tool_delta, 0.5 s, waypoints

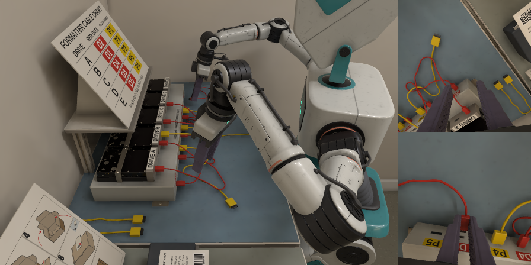R -29 670 1168, -25 97 -1, 2 0 -100, 14. L 3 511 569, -22 97 14, -53 0 -85, 44. Base. Camera 722, -1 60 80, 100 1 0

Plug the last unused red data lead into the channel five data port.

R490499516501498503486 L500500500 B500500500
